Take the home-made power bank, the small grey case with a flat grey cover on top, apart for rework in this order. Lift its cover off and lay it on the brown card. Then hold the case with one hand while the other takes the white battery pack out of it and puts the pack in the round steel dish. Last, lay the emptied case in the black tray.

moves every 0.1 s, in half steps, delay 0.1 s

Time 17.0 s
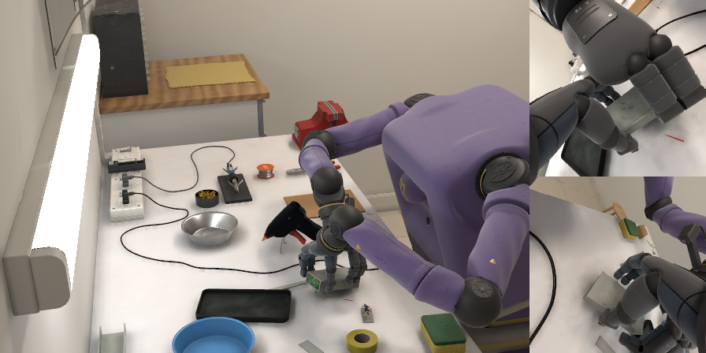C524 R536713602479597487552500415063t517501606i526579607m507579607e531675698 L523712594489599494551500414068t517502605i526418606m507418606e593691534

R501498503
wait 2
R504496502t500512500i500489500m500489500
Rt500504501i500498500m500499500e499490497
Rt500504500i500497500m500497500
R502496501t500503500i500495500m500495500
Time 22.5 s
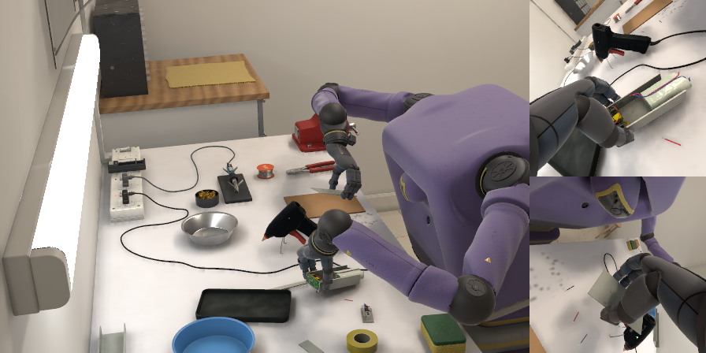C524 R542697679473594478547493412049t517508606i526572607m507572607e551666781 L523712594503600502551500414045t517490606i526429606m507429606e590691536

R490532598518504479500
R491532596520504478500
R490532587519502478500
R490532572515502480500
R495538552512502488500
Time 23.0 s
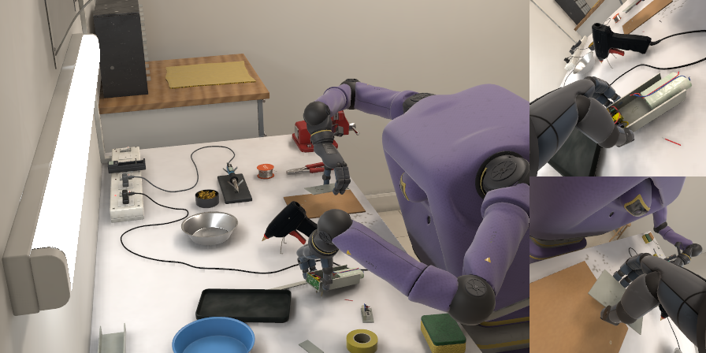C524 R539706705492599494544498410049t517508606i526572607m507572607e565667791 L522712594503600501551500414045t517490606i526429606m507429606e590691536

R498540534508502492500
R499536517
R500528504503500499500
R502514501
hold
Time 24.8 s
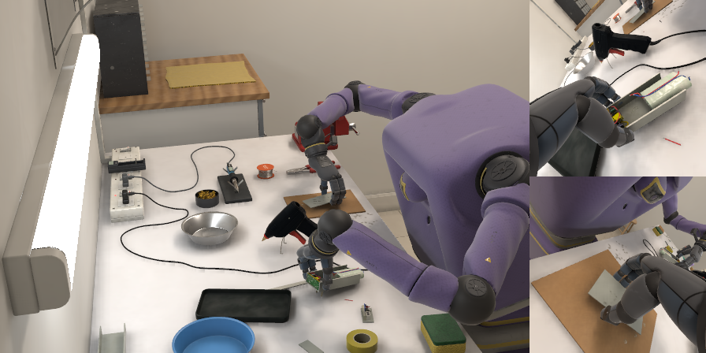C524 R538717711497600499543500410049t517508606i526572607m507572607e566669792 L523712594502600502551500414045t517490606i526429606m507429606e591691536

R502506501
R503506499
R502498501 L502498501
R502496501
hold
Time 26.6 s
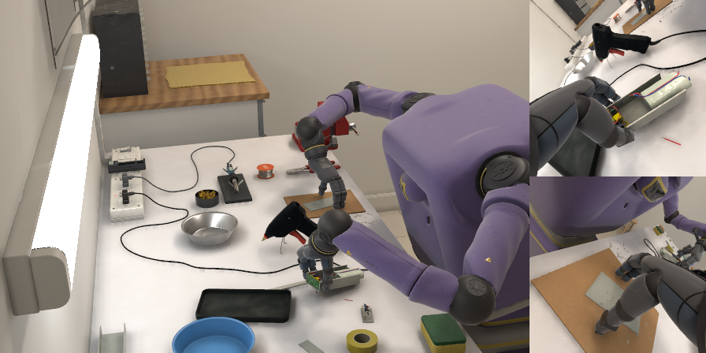C524 R538718711497600499543500410083t517491605i526589607m507589607e566670792 L523712594502600502551500414045t517490606i526429607m507429606e591691536

hold
R503496499
R503488499
R500466496500502500500
R497448486498508499500
R492442459495518498500
R484444436493526497500
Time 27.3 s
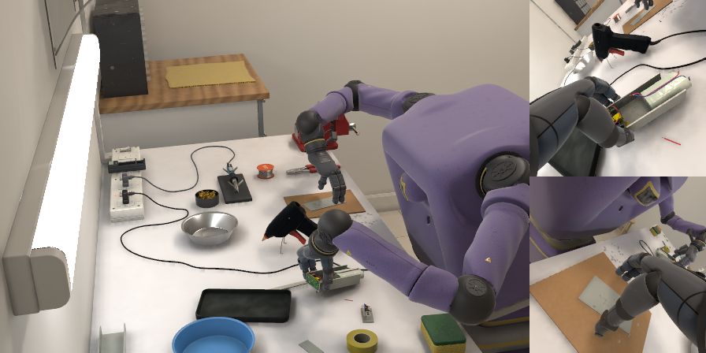C524 R538710708498600498539499408083t517491605i526589607m507589607e564668790 L523712594502600501551500414045t517490606i526429607m507429607e591691536

R479446423491532496500
R479450419491536496500
R478452416491536496500e447490457
R480454415490536493500e449484456
R487462416490536493500e453484453
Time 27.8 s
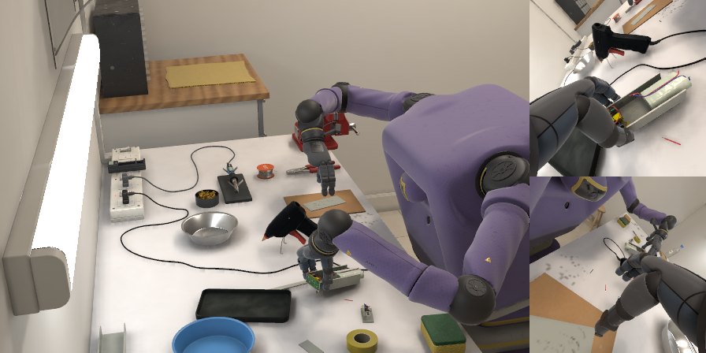C524 R531697687501600490509490401083t517491605i526589607m507589607e550666780 L523712594502600501551500414045t517490606i526429606m507429606e591691536

R496470415489536495500 L502498501
R504478410489536495500
R510486408489536495500
R517494407490536493500
R520496404490536493500
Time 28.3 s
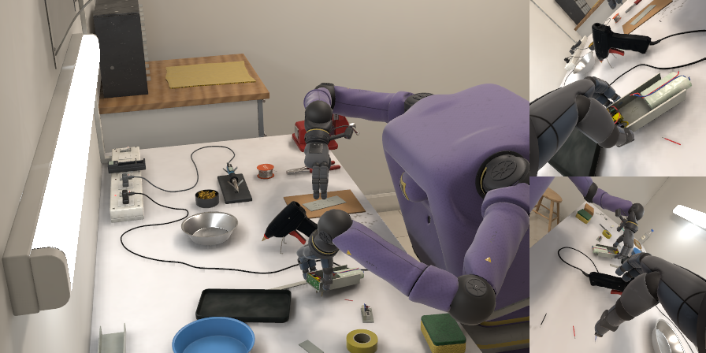C524 R531691662501598481475482405083t517491605i526589607m507589607e537663763 L523712594502600501551500414045t517490606i526429606m507429606e591691536

R520496404489536495500e456500406
R519498406489538495500e461502400
R519496406489538495500
R523500407490536493500
R528506412490536493500
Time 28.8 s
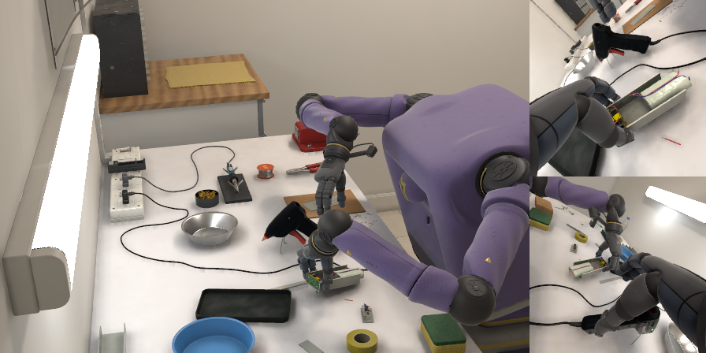C524 R536691635499596472443477421083t517491605i526589607m507589607e527664734 L523712594503600501551500414045t517490606i526429606m507429606e591691536

R532516418489536495500
R536526428491534496500e507524394
R536532437491530496500e513524405
R527534444493522497500
R512534453495514498500
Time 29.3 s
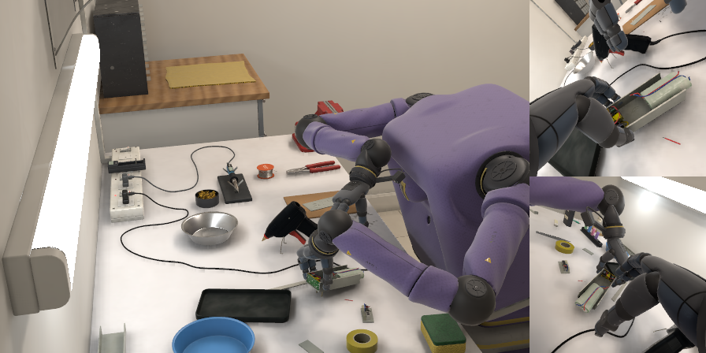C524 R544698614494594466421475444083t517491605i526589607m507589607e529671706 L523712594502600502551500414045t517490606i526429606m507429606e591691536

R499528462498508499500
R492518474
R494508489
hold
hold
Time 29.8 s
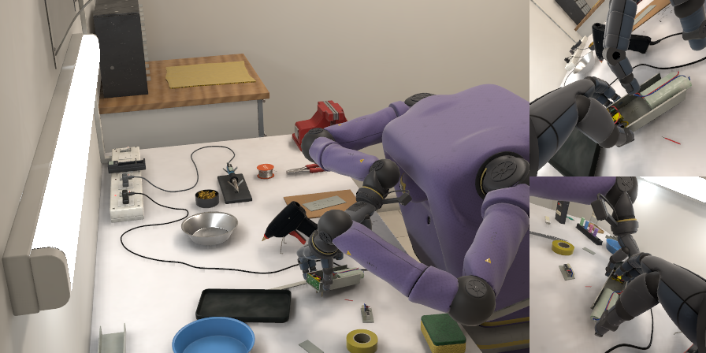C524 R543704606493594466418475449083t517491605i526589607m507589607e531675700 L523712594502600502551500414045t517490606i526429606m507429606e591691536

hold
hold
R501496503
R500496504
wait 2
R497516501
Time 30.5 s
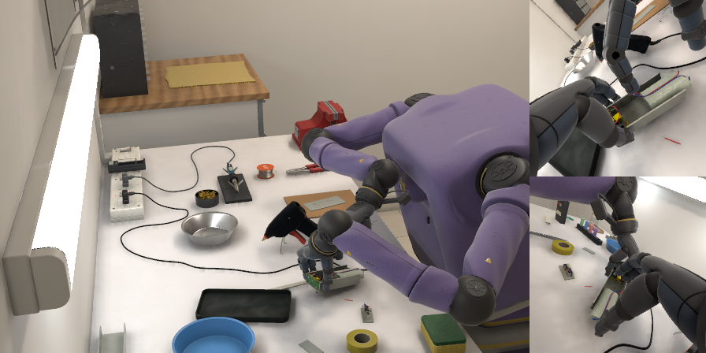C524 R543704606493594465418475449083t517491605i526589607m507589607e531675701 L523712594502600502551500414045t517490606i526429606m507429606e591691536

R492536499e501518507
R490542498e502520505
R492536499e502522505
R494530499e503520503
R498522499e503516503
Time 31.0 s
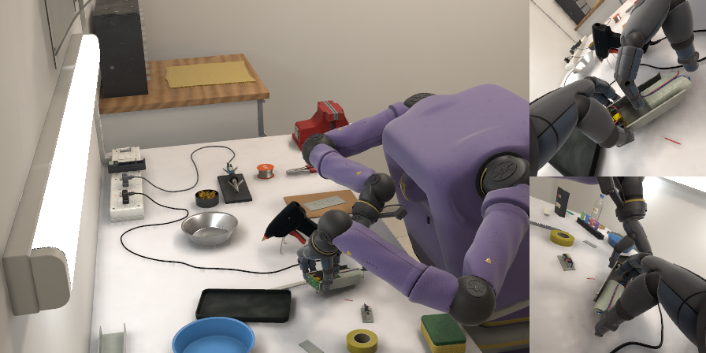C524 R540714605493594465418475449083t517491605i526589607m507589607e531680702 L523712594503600502551500414045t517490606i526429606m507429606e591691536

R500510500e501508503
R501502503e499502502
hold
hold
Rt500507501i500495500m500495500 Lt504466491i500524494m500514498
Rt500513501i500489500m500489500 Lt503470493i500521495m500512498
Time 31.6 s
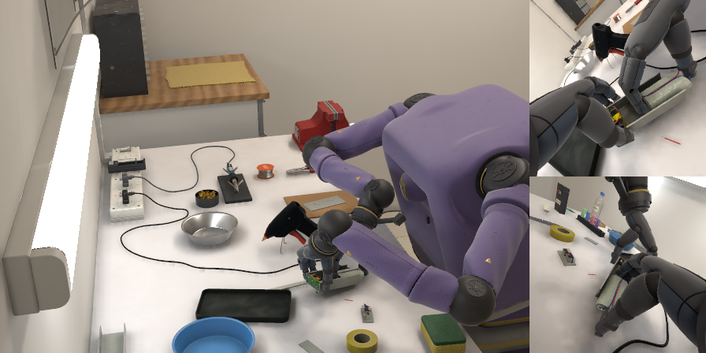C524 R540716605493594465418475449083t517491605i526589607m507589607e531680702 L523712594502600502551500414045t517490606i526429607m507429607e590691536

Ri500489500m500489500 Lt503472494i500520495m500511498
Rt500500501i500500499m500501500 Lt503474494i500519495
Rt500503501i500498500m500501500 Lt502475495i500518496m500510498
Rt500510501i500492500m500498500 Lt502476495i500517496
R502494501t500518502i500487501m500494501 Lt502477496
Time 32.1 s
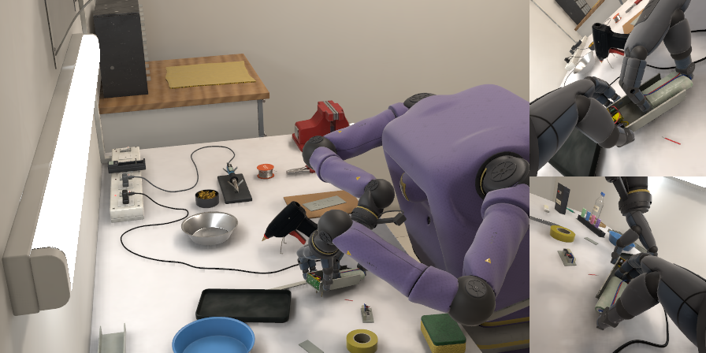C524 R540716605493594465418475449070t517498607i526583607m507583607e531680702 L523712594502600502551500414046t517490606i526429607m507429607e590691536

R503476503i500488500
R501454507497502501500t500517500i500486499m500493500 Li500516497m500509499
R491436511498504504500 Lt502478497
R477430514498506505500e491460511
R450434520496512509500i500488499e489458521
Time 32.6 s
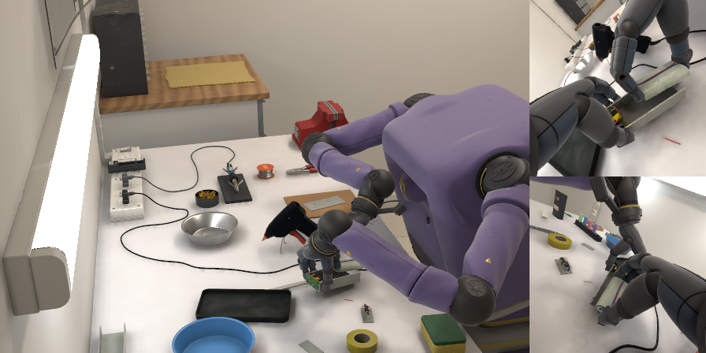C524 R539706606490593465418473450063t517502607i526579607m507580607e530674703 L523712594503600502551500414046t517491606i526429607m507429607e591691536

R429440522496514514500e490466528
R418446523496516514500e491472531
R414448526496516514500e491474531
R416456533498514514500i500491500m500498501e491480535
R416464542499514513500e493486541
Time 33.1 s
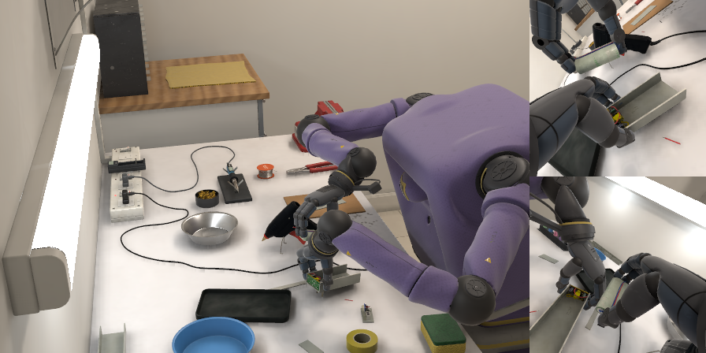C524 R518691613475590464416462462062t517500607i526578607m507578607e527666711 L523712594503600502551500414046t517491606i526429607m507429607e590691536

R418474552499514508500t500520499i500488499m500494500e494490548
R422484560502514505500e495494552 L501498503499500502500
R424492565503512503500e496498553 L502498501498500504500
R425496567503512503500e498500554 L504498502497500507500
R426496568503512503500e502500551 L503498503494500508500
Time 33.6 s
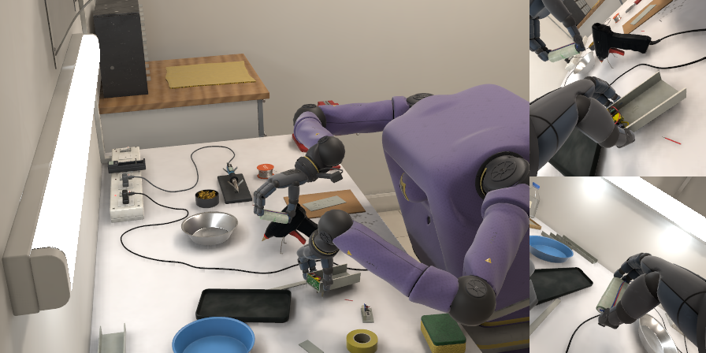C524 R495687628465589469414457473062t516501606i526579607m507579607e526664726 L523712594501600501551501414046t517491606i526429607m507429607e591691535

R427496566503512503500e502502545 L504498502494500508500
R425498566503512503500e504502541 L502498501495500507500
R425502567504510502500e505502539 L502498501495500507500
R428508569502508495500e505504537 L504498502496500509500
R434520571499508487500e506506536 L504498502497500507500
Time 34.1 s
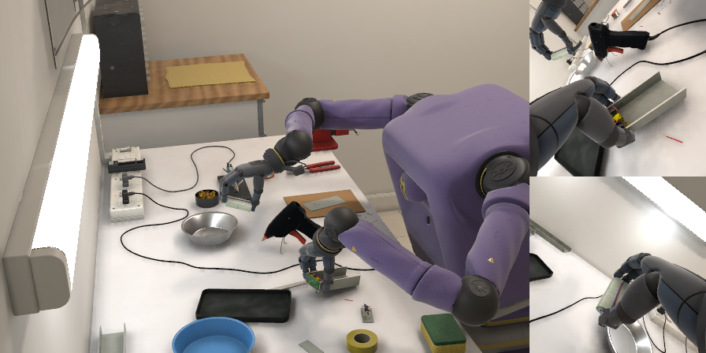C524 R474687647461589476412456480062t516501606i526578607m507579607e528664738 L523712594493600496551500414046t517491606i526429607m507429607e593691534

R446532568499504478500
R458544562498500469500 L501498503499500502500
R464548556497498468500 Lt501478496i500515497
R472550549496498470500
R481556538498498475500
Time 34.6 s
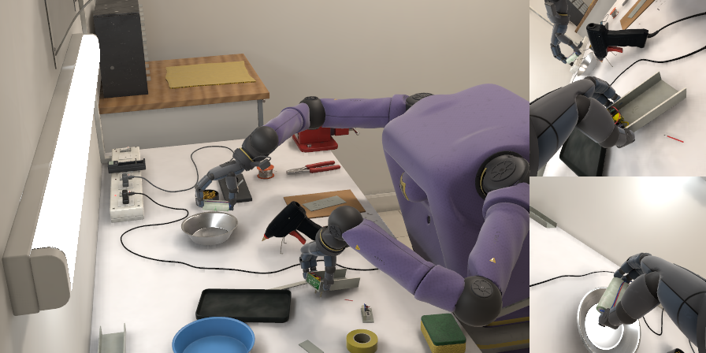C524 R461699664484595474404479482062t516501606i526578607m507579607e530667745 L523712594490599495551500414046t517491606i526429607m507429607e593691534

R489560526498500484500
R494554513499500493500
R500544504499500497500e499518493
R502532501
R502522501
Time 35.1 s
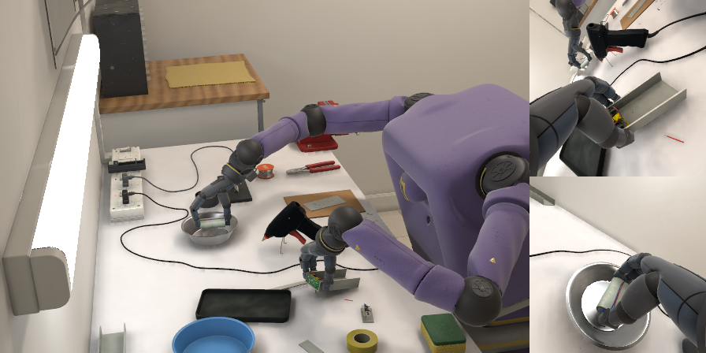C524 R459714668494596472402489482062t516501606i526578607m507579607e530673745 L523712594490599495551501414046t517491605i526429607m507429607e593691534

R504510500t502519500i500487499
hold
hold
hold
hold
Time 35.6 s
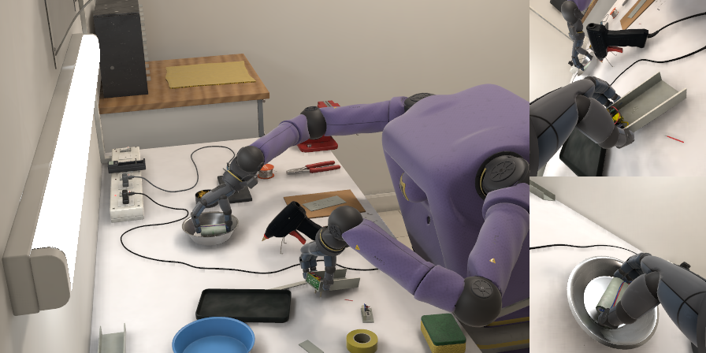C524 R459716668494596473402489482062t517501606i526578607m507578607e530674745 L523712594490599495551501414046t517491605i526429607m507429607e593691534

hold
hold
R503496499
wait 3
R502498501t500510501i500494500m500497500 Lt501489499i500508499m500504500
Rt501500500i500501500m500501500 Lt500499500i500499500m500499500
Rt500498500i500502500m500502500 Lt500502500i500498500m500498500
Rt500497500i500503500m500503500 Lt500504500i500496500m500496500
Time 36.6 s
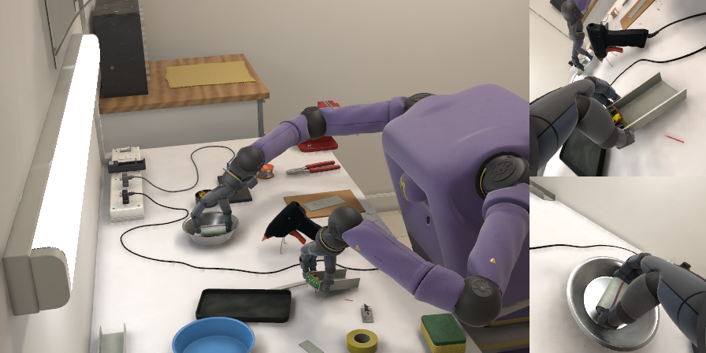C524 R459717668494596472402489482066t517499606i526580607m507580607e530674745 L523712594490599495551501414049t516493605i526428607m507428607e593691534

Lt500508500i500492500m500492500
Lm500494500
Lt500504500i500496500
hold
R504484502 L507498503497500503500t500499500
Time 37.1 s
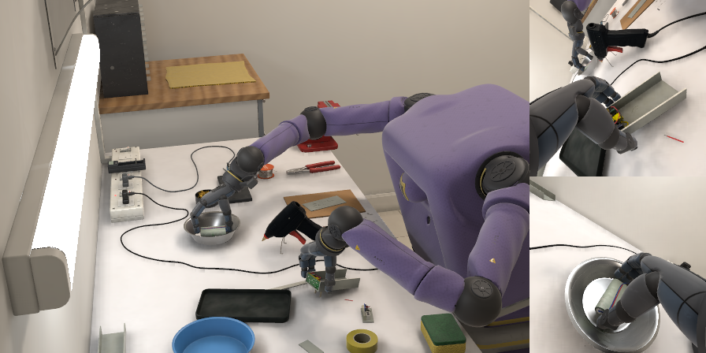C524 R459716668494596473402489482069t517497606i526582607m507582607e530674745 L523712594490599495551501414063t516500605i526421607m507421607e593691534

R504460502i500501500m500502500 L514500508493500510500
R507436503501500503500t500501500i500502500 L521502511490500518500
R516420509502502505500t500500499 L525504513486500522500
R531418518503504512500e507462529 L526504516485500524500
R551422529506506522500t500499500 L526504516485500524500
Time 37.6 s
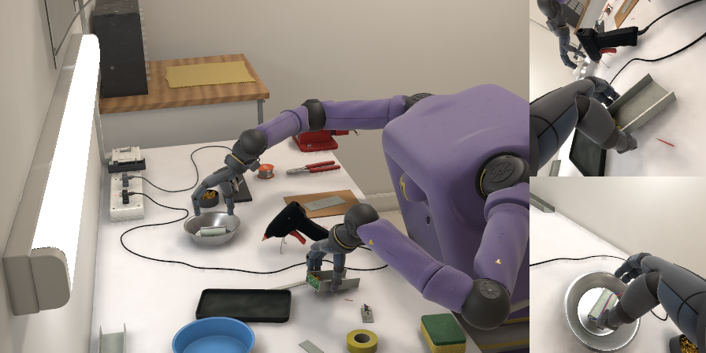C524 R462700670489596474403484484071t517498606i526584607m507584607e531666750 L527714597474595485551500414063t516499605i526421607m507421607e598692532

R561428535506508527500t500499500 L526504516486500522500
R563432536505508528500 L522504514489500521500
R560436533506508527500 L519504511490500518500
R553444528506506522500 L516502509492500514500
R544452524505506519500 L510500507494500508500
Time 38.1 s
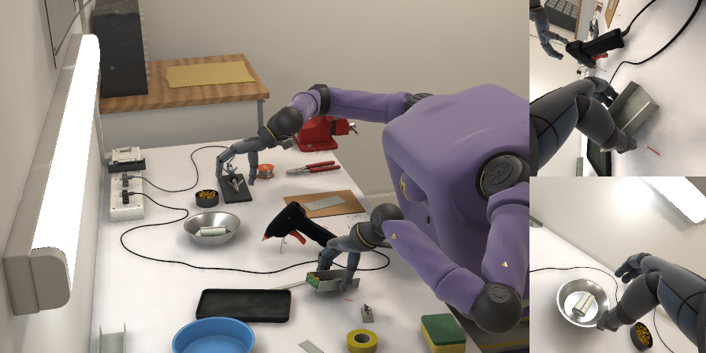C524 R477682679464591481408461489072t517497606i526584607m507584607e537661763 L532715600457587475551500414063t516499605i526421607m507421607e602694531

R539460521505506518500e512482518
R529472515503504512500
R512486507
L502500501
hold
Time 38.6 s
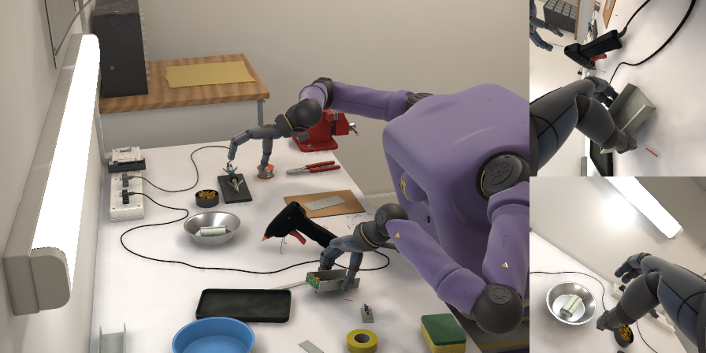C524 R483677683455588485412453491072t517497606i526584607m507584607e539658766 L533715600456586474551500414063t516499605i526421607m507421607e602694531

R503496499
hold
hold
L502496501
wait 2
L502496501
hold
Lt500495500i500504500m500504500
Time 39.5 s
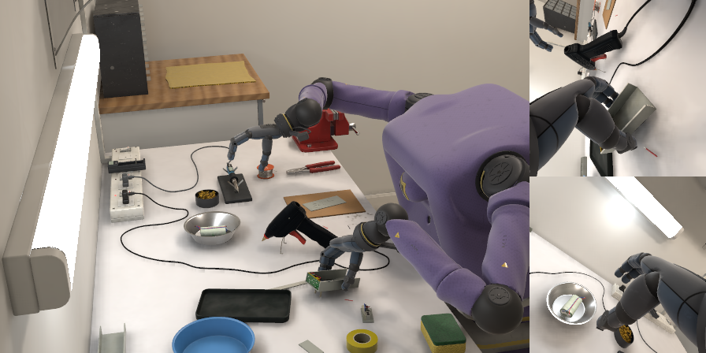C524 R483677682455588485412454490072t517497606i526584607m507584607e539658766 L533715600456586474551500414062t516499605i526421607m507421607e602694531

hold
Lt500495500i500504500m500504500
Lt500495500i500505500m500505500
Lt500495500i500505500m500505500
Lt500495500i500505500m500505500
Lt501500500i500500499m500500499
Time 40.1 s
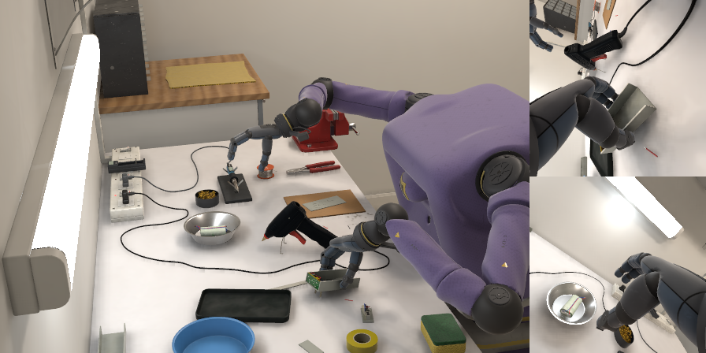C524 R483677682455588485412454490072t517497606i526584607m507584607e539658766 L533715600456586474551500414049t517492606i526427607m507427607e602694531

Lt500493500i500504499m500502499
Lt501486499i500509498m500504499
Lt501481498i500513498m500507499
L502494501
L500476500t501482498i500514498m500508500
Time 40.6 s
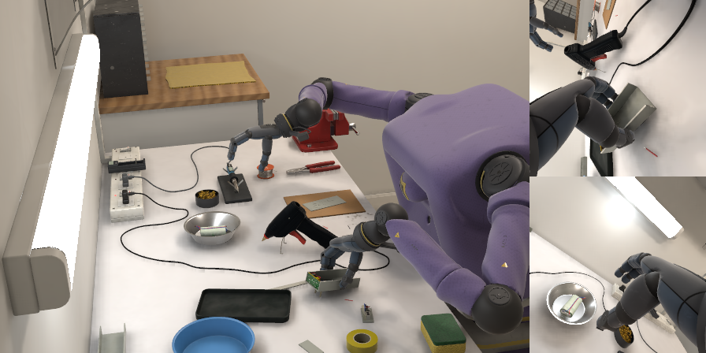C524 R483677682455588485412454490072t517497606i526584607m507584607e539658766 L533715600456586474551500414047t517490606i526428606m507428606e602694531

L495458498500504500500
L471452487500512500500i500513498
L445454476500522500500
L426466470500530500500
L417478466502534501500
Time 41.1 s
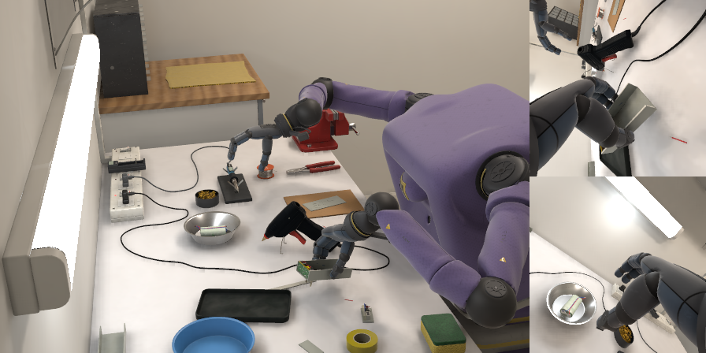C524 R483677682455588485412454490072t517497606i526584607m507584607e539658766 L524705596454586480540500408046t517491606i526429607m507429607e596688532

L411488463502534501500
L409494463499534502500
L413502464499534502500
L421506466499532502500
L429512469499530502500
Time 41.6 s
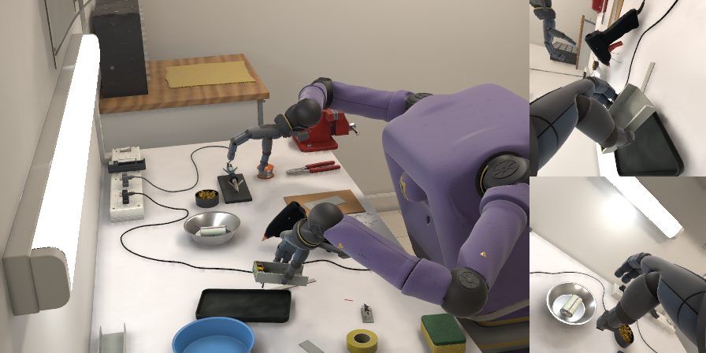C524 R483677682455588485412454490072t517497606i526584607m507584607e539658766 L499704587450586496509501400046t517491606i526429607m507429607e582687540

L441520474499524502500
L462530483500516500500
L482534492498508499500
L495530496
L501522498499500502500
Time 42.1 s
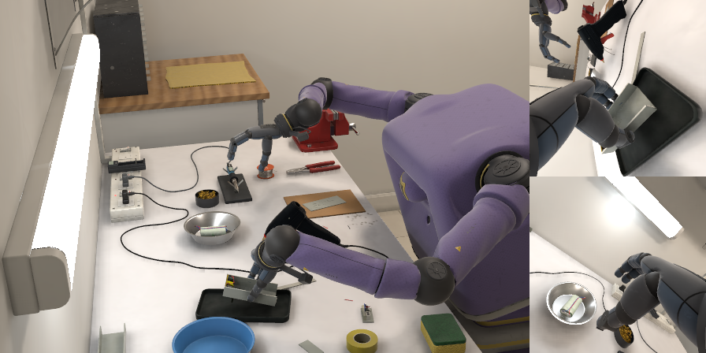C524 R483677682455588485412454490072t517497606i526584607m507584607e539658766 L487711582450587504492500400046t517491606i526429607m507429607e574688547

L503512499
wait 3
Lt500490499i500506499m500503499
Lt499500500i500499500m500499500
L502496501t500502500i500498500m500498500
Lt500504500i500496500m500496500
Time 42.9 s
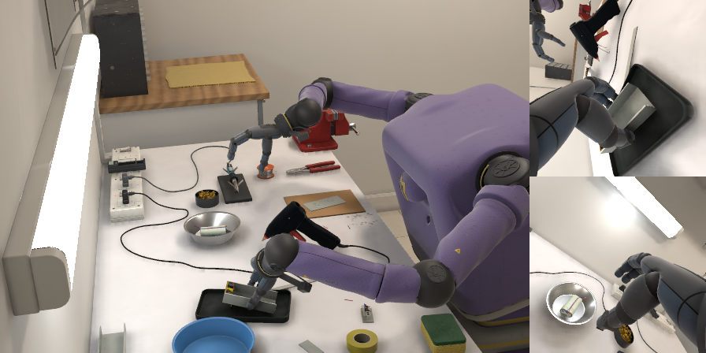C524 R483677682455588485412454491072t517497606i526584607m507584607e539658766 L487714582449586504493500400050t516493606i526427607m507427607e575689547

Lt500509500i500491500m500491500
Lt500509500
Lt500505500i500495500m500495500
hold
L506484501
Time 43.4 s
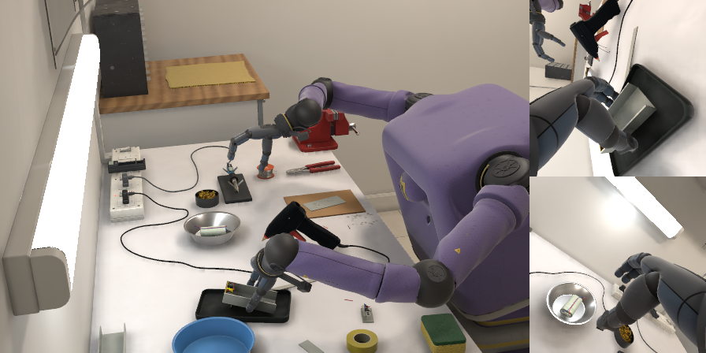C524 R483677682455588485412454490072t517497606i526584607m507584607e539658766 L487714582449586504493500400066t516501606i526419607m507419607e575689547

L515462500
L529440498498500499500
L543426497496498498500
L554422497495496498500e521468468
L563424497493496497500
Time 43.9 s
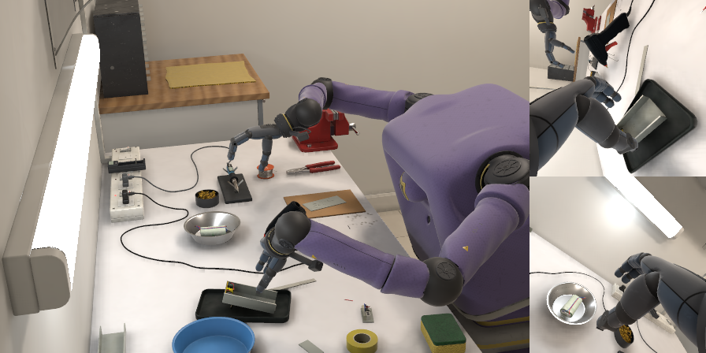C524 R483677682455588485412454490072t517497606i526584607m507584607e539658766 L495698581450587501494498400066t516501606i526419607m507419607e579683541

L563430495493496497500
L558438497493496497500
L549448497493496495500
L542454499495498498500
L529468498496498498500
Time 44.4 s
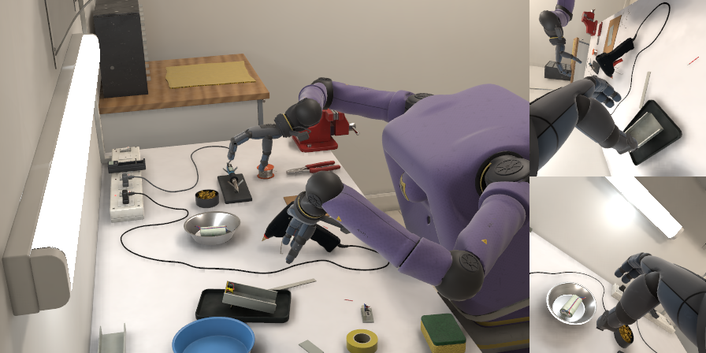C524 R483677682455588485412454491072t517497606i526584607m507584607e539658766 L510683580453588493497491400066t516501606i526419607m507419607e585676534

L513486499
L504496502
hold
hold
hold
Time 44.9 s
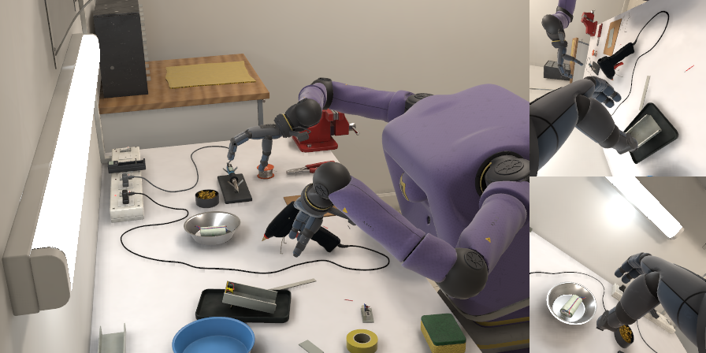C524 R483677682455588485412454490072t517497606i526584607m507584607e539658766 L512681580453588492498490400066t516501606i526419607m507419607e585675534

hold
hold
hold
hold
hold
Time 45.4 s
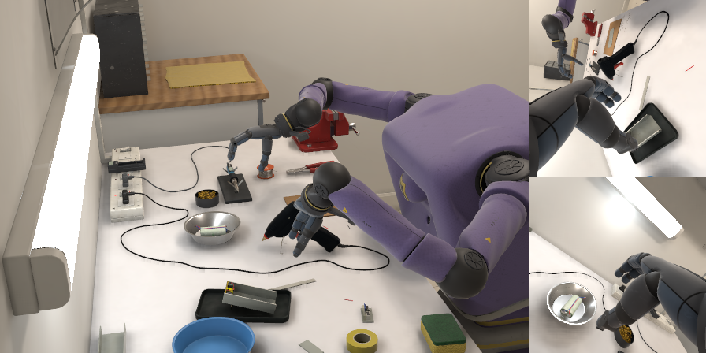C524 R483677682455588485412454490072t517497606i526584607m507584607e539658766 L512681580453588492498490400066t516501606i526419607m507419607e585675534

done
